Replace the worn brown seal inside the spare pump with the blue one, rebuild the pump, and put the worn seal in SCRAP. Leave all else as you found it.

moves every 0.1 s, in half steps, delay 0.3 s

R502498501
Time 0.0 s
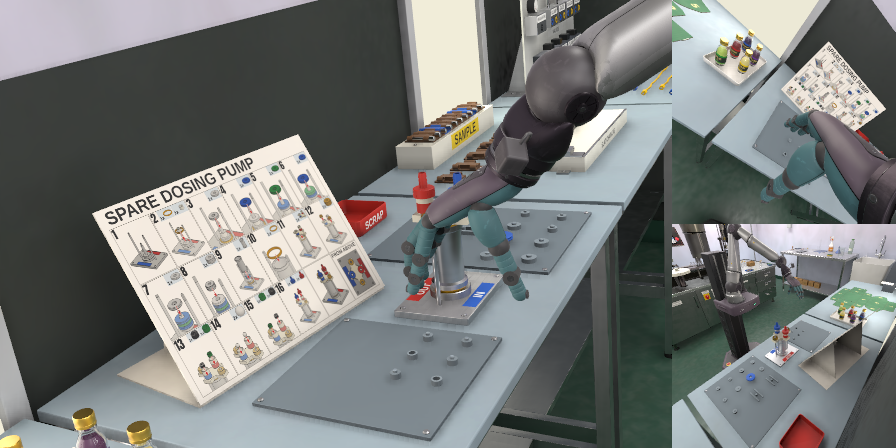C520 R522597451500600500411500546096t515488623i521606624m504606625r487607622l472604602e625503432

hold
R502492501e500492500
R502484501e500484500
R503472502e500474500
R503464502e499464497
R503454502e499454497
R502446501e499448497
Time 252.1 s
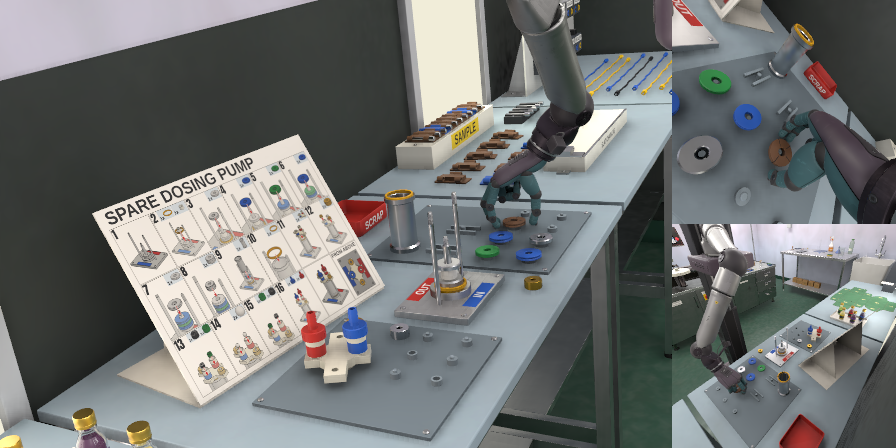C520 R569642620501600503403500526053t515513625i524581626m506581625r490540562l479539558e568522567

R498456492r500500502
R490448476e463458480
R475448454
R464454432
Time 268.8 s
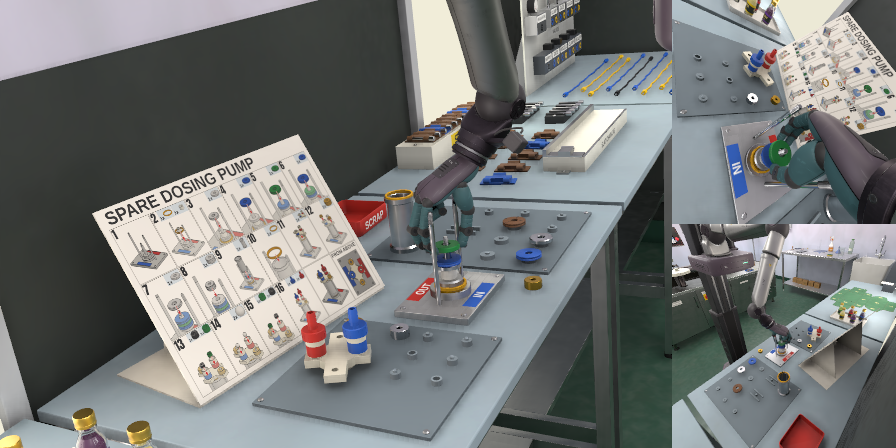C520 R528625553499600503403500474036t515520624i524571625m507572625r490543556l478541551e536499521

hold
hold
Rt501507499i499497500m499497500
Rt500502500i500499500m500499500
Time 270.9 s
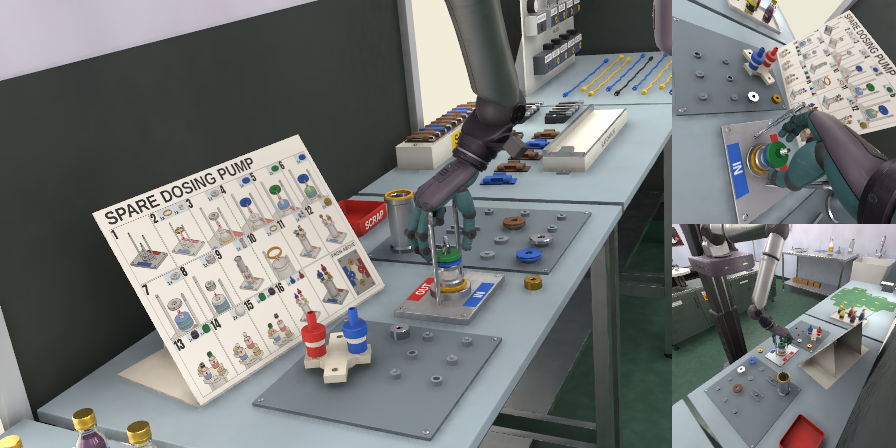C520 R528624553499600503403500474052t515513625i524580625m506580625r490541566l479540559e536499521

R532402520500508500500
R561426538500516500500
R593456560498522499500
R613480573498528499500e518502571
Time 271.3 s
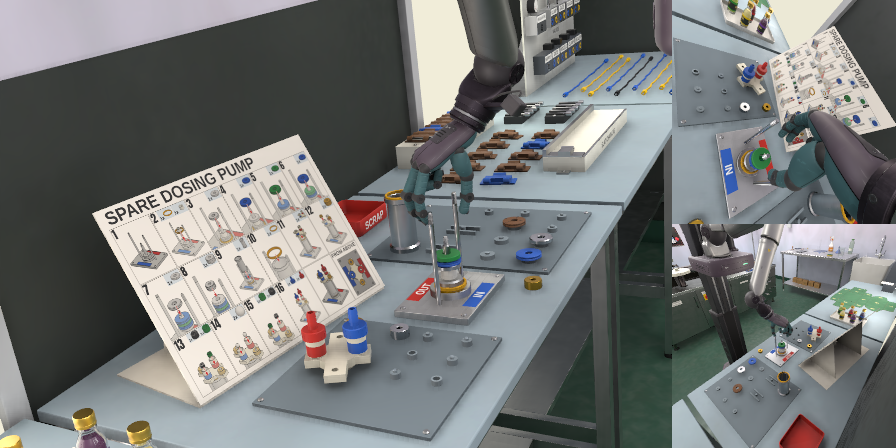C520 R529608553499600504403500475052t515513625i524580625m506580625r490540566l479539559e537485518

R621506579500532500500e518528585
R622528578500536500500e520548593
R608558570500540500500e523570595
R594586558500542500500e525588589
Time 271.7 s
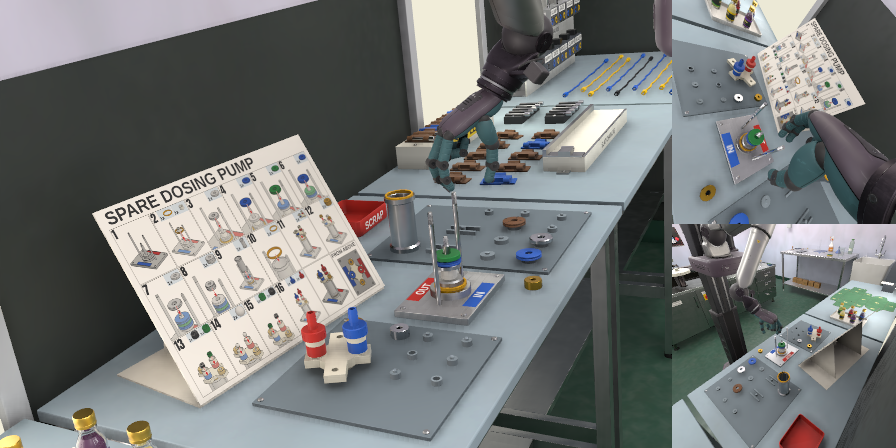C520 R545601564499600503401500489052t515513625i524580625m506580625r490540566l479539559e541480527

R572606544500540500500e523602572
R553610531500536500500
R539594521500528500500
R526572514500522500500
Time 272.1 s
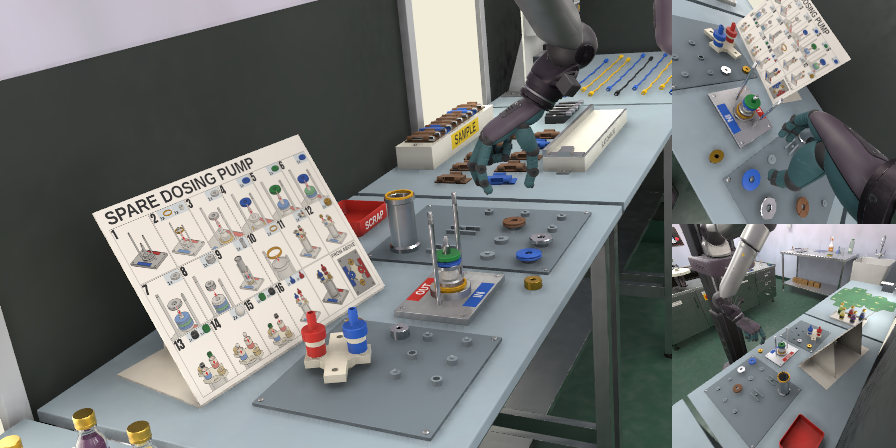C520 R561613574500600503401500511052t515513625i524580625m506580625r490540566l479539559e545493542

R516542509
R508520502
hold
hold
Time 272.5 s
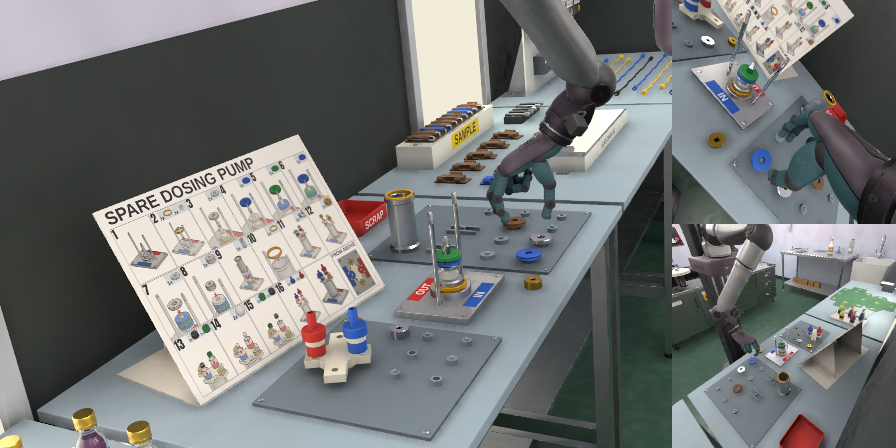C520 R566626577501600503403500525052t515513625i524580625m506580625r490540566l479539559e548504548

hold
R503520499
R501542498
R501560498
R501566498
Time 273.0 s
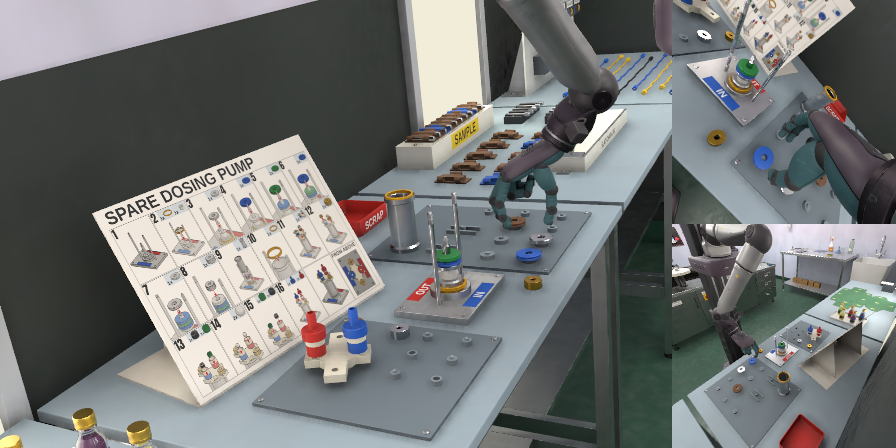C520 R566627578501600503403500526052t515513625i524580625m506580625r490540566l479539559e548505548

R501558498
R503544499t500506500i499494500m500494500
R503532499502502501500t500512500i499488500m500488500
R503524499t500512500i500488500m500488500
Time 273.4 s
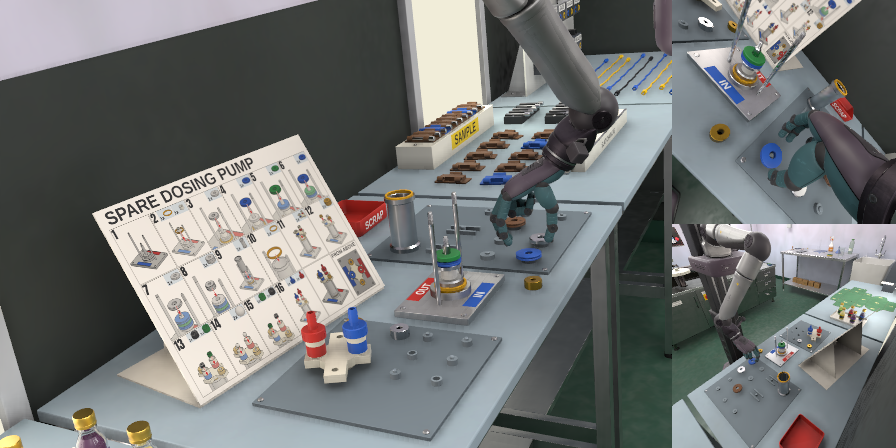C520 R566637577501600503403500526052t515513625i524580625m506580625r490540566l479539559e550513550

R501516498t500502500i500499500m500499500
Rt501506499i500499499m500500499r500500499l500500499e498514492
Rt501511497i499497498m500497498r500500497l500500497
Rt501512497i499495499m500495498l501500497
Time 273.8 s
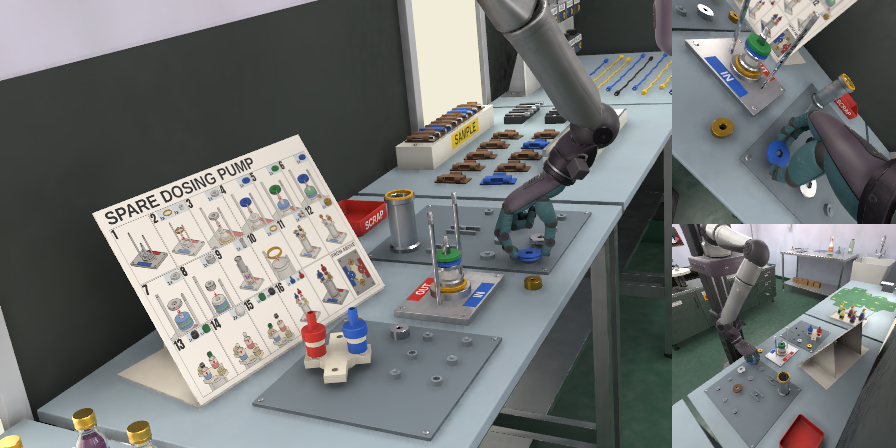C520 R566641578500600503404499526038t514519625i524572626m506572626r490540566l479539559e551517550

Rt501512498i499494500m500494499r500500497
Rr500500497l501501498
Ri499494499l501500498
Rr500500497l500500498
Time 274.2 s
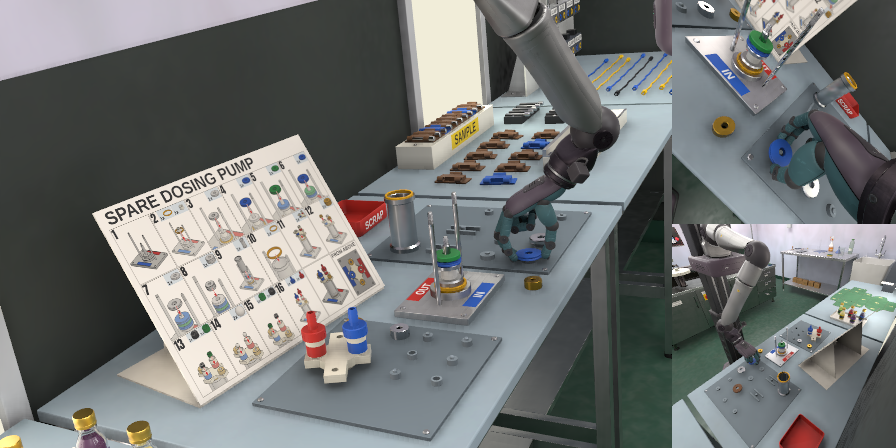C520 R566642577500600503404500526037t515521624i524573625m507573625r490540563l479539557e551518549

R503496499l500500498
R503488499r500501497l500500498
R503470499
R500450500500498500500r500501498l500501499
R495430497500494500500
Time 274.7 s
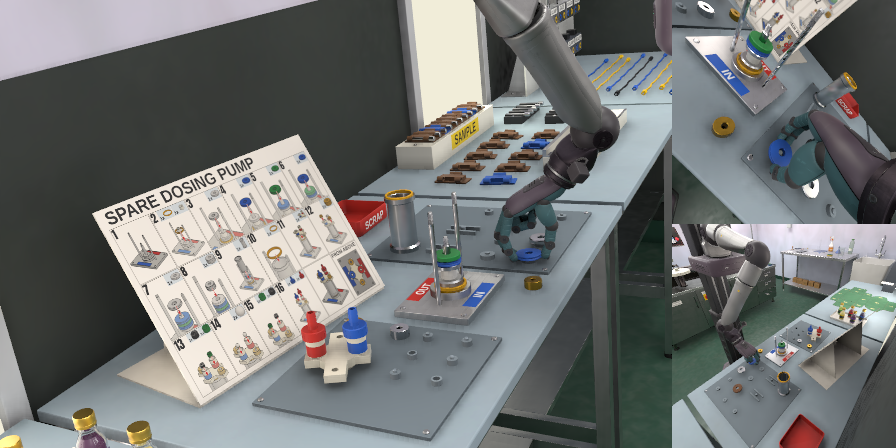C520 R566642577500600503404499526037t515520624i523572625m507572625r490540560l479539554e551518549

R490412492500490500500
R483394486500482500500r499501499l500501499
R477380480500476500500
R468376476500472500500e473394449
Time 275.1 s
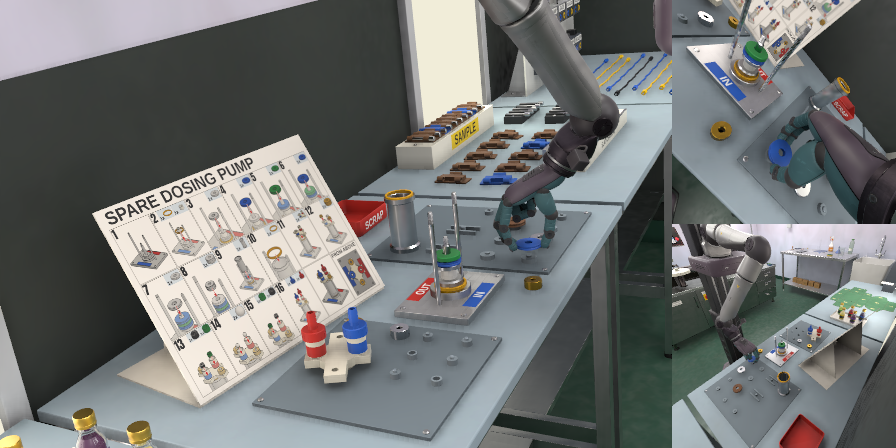C520 R565634577500600503403500525037t515520624i523572625m507572625r490541557l479540552e548509548

R457376470498468499500r500501499l500501499e475396436
R442392459498466499500
R424414447500464500500
R407442436500466500500
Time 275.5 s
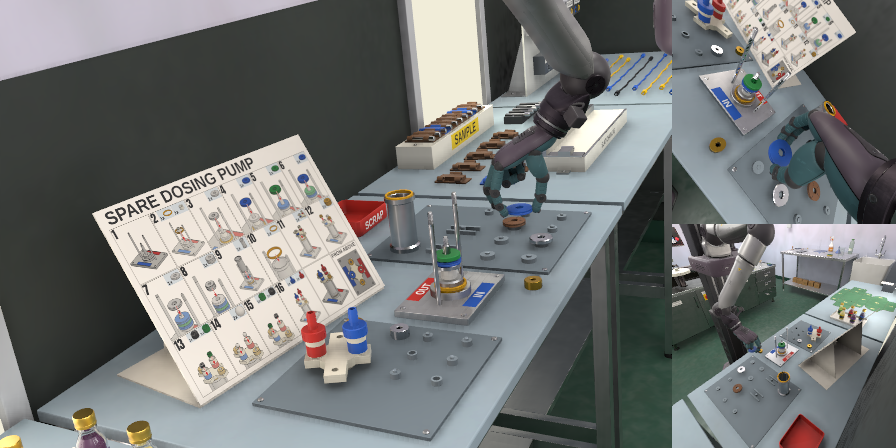C520 R561615574500600504401500512037t515520624i523572625m507572625r490542557l478541551e544493541

R398468428500468500500
R396488427500470500500e482470420
R400496432500472500500e484482425
R415500442499476502500e487490440
